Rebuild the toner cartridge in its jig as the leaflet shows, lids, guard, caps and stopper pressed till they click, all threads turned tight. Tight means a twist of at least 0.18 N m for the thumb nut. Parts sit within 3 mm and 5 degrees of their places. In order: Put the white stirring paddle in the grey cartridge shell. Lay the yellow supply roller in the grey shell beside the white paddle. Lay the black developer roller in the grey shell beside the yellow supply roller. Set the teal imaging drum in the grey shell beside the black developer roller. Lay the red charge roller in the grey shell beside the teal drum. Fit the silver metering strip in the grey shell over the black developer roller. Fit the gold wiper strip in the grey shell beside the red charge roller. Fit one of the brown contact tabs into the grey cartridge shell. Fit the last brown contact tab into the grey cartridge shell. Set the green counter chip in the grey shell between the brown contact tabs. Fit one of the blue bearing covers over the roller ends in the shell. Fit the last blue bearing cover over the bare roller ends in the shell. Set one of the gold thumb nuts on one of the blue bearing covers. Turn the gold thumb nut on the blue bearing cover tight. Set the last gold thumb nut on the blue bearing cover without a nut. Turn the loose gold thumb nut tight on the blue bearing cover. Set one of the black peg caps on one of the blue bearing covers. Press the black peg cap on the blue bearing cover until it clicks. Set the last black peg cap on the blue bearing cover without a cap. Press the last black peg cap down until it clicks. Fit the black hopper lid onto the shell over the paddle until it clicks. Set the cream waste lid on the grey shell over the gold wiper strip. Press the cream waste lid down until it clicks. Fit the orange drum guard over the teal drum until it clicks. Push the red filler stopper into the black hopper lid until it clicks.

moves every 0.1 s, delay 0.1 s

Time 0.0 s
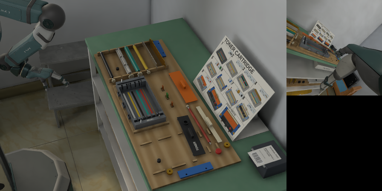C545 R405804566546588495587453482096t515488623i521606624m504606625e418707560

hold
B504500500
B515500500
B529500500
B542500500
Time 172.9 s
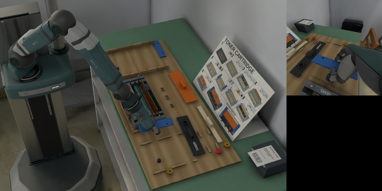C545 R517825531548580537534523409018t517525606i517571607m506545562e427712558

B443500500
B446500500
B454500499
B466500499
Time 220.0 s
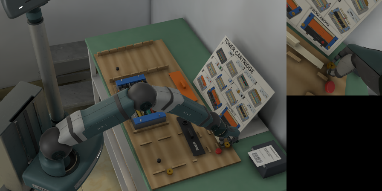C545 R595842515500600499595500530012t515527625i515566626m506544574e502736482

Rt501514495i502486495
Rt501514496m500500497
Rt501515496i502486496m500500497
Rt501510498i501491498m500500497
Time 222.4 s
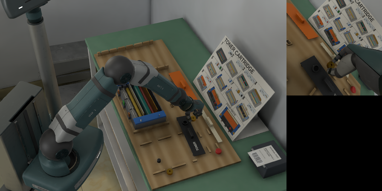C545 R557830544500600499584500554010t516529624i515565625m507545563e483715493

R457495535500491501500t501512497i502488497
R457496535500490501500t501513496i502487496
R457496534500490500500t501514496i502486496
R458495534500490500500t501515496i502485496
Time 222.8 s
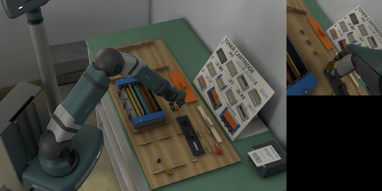C545 R539828558500600499576500565010t515529624i515565625m507545563e475711498

R457496534500490501500
R456496535500490501500
R456495535500490500500
R456495534500490500500
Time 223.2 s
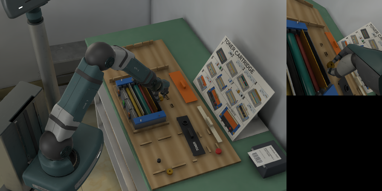C545 R524827571500600499567501575010t516530624i515565625m507545563e467709503

R456496533500490500500
R457496534500490500500
R456496534501490500500
R456496534501490500500
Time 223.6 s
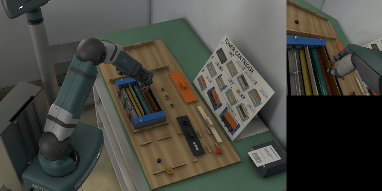C545 R504824587500600499552501585010t516530624i515565625m507545562e460708508

R456495534500490500500
R456496533500490501500
R459497532500491501500t500513496i502486495
R463499528500492500500t501514496i503484495
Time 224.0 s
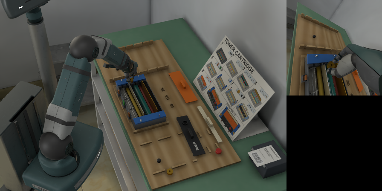C545 R485823601500600499539501592010t516530624i515565625m507545562e453709513

R473505520501494500500t500512497i502487496
R484509511t500511497i502489497
R493507505t500509498i501490498
Rt500506498i501493498
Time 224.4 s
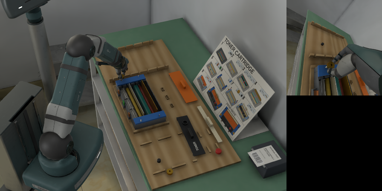C545 R476825608500600499533500594010t515529624i515564625m507545562e449712518

R499500500500500500500
Rm500500501
hold
R499499498501500500500
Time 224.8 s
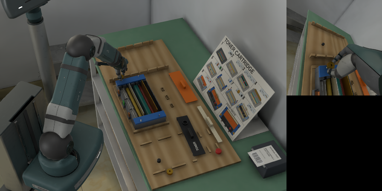C545 R476826608500600499533501595011t515528624i515564625m507545563e449713519

R499498497502501500500
hold
hold
hold
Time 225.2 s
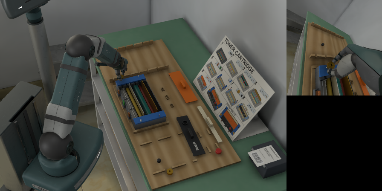C545 R476825608500600501534499594011t515528624i515564625m507545563e448712518

R500501499
R500503499500499499500
R500505500
R500505500
R500505500
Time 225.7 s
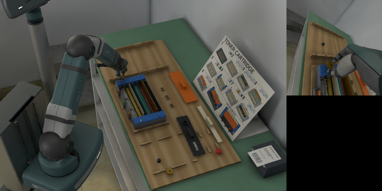C545 R476827607501600501533499595011t515528624i515564625m507545563e449713519

R500505499
R500504500
hold
hold
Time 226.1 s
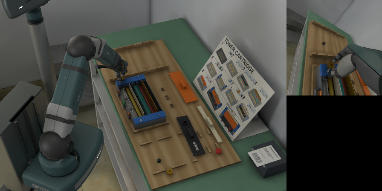C545 R476829608501600501533499595011t514529624i515565625m507545563e449714520

Rt501505499i501495499
Rt500502500i500498500
Rt500499500i500501500
Rt500497500i500503500
Rt500496500i500504500
hold
Ri500502500m500499504
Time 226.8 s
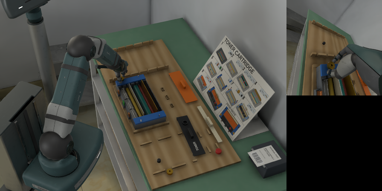C545 R476829608501600501533499595017t514525624i515569625m507545563e449714520

Rt501498500i500502500m500499507
Rm500499507
Rm500500506
Rm500500502
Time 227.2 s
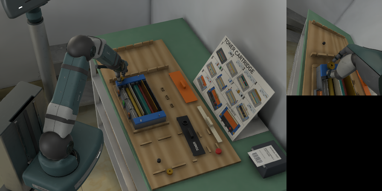C545 R476829608501600501533499595019t515523624i515571625m507543570e449714520

Rm500500502
Rm500500502
hold
R499500500499500501500
hold
R499499500499500501500
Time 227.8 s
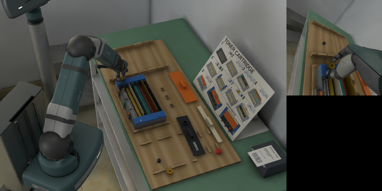C545 R476829608500600500533500594019t515523624i515571625m507543574e449714520

hold
hold
hold
Rt500504500i500495500
R500500500
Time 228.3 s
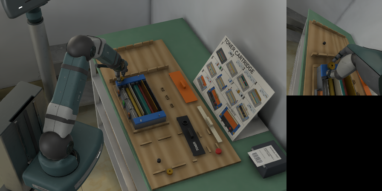C545 R475828608500600500533500594019t515523624i515571625m507543574e449714520

Ri500495500
Rt500503501i500494500
Ri500499500
Rt500501500
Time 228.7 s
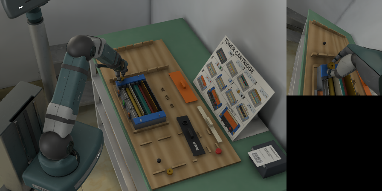C545 R475828608500600500533500594013t515527625i515566626m507543574e449714520

Rt500505498i501492498
Rt501511497i502486496m500500497
Rt501515496i502482495
Ri503483495m500500497
Rt501515496m500500497
R500500499500500500500m500500497
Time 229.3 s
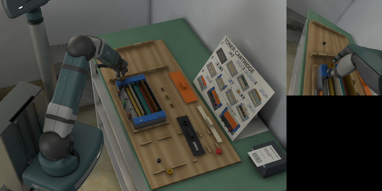C545 R475829608500600500533500594010t515528624i515564625m507544571e449714520

Rm500500497
hold
Rm500500497
hold
R499499500m500500497
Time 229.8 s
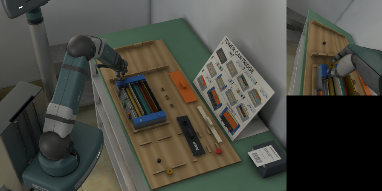C545 R476829608500600500533500594010t515529624i516564626m507544567e449714520

hold
hold
Rm500501498
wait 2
Rt501508498i501492498m500499502
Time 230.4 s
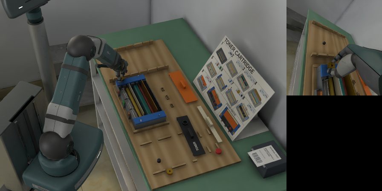C545 R475829608500600500533500594011t515528624i516564626m507544563e449714520

Rt500496500i500504500m500499503
Rt498495500i502505500m500499504
Rt493497500i507502500m500500503
Rt487502500i512498500
Rt486507500i514493500m500500502
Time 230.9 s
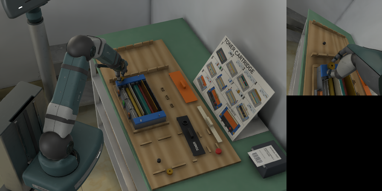C545 R475828608500600500533500594016t513524624i519568626m507543567e449714520

Rt490509500i509492500
Rt500511500i501490499m500500502
Rt509514499i494486497
Rt513515498i491484495
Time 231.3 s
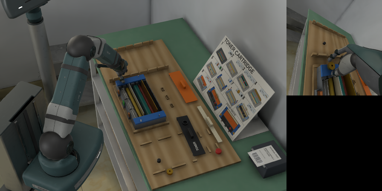C545 R475828608500600500533500594003t499533624i531560626m507543569e449714520

Rt514510499i492488496
Rt514509498m500500501
Rt514510497i493488494
Rt513512496
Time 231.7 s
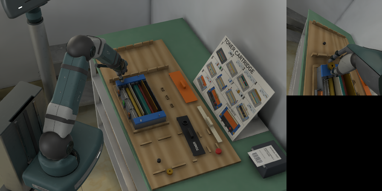C545 R475828608500600500533500594002t503534625i528559626m507544569e449714520

Rt513514496i494487494
Rt512515495i494486494
Rt511516494i494486494
Rt510517494i495484494
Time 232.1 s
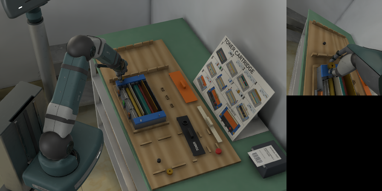C545 R475828608500600500533500594007t510530625i524562626m507543570e449714520

R501500499
Rt501514495i500486495
Rt498504498i500495498
Rt497495500i499504500
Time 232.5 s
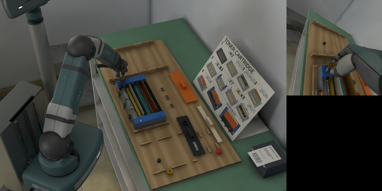C545 R475829608500600500533500594008t520530624i515564626m507543570e449714520

Rt498494500i499505500
Rt498495500
Rt498497500i500502500
Rt498499500i501501500
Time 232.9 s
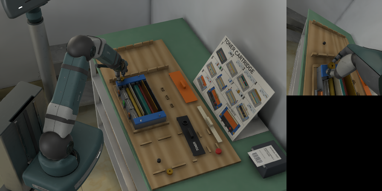C545 R475829608500600500533500594016t517525624i515568625m507544570e449714520

Rt499500500i500501500
Rm500500501
Rt499500500m499499503
hold
Rt499504500i500494500m499500503
hold
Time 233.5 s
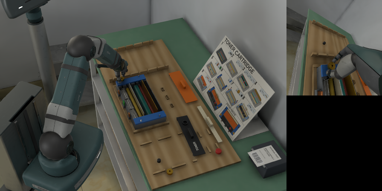C545 R475829608500600500533500594017t515524624i515570625m506543573e449714520

Rt500504500i500494500m500501501
Rt500504500i500499499
Rt501502500i501495499
Rt501508498i502489497m500500498
Rt501513496i502483495m500500497
